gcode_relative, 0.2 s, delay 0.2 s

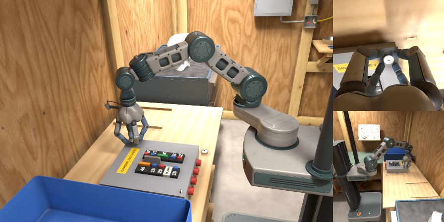R 610 85 92, 0 0 -100, -79 -61 0, 37, tips 0 -28 158, 28 0 158, 0 28 158, -28 0 158. Base. Camera 202 931 704, 26 -84 -47, -96 -26 -6

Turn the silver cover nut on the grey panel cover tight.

G91 G1 X0.0 Y0.0 Z0.5 A0.0 B0.2 C17.1 S36.7
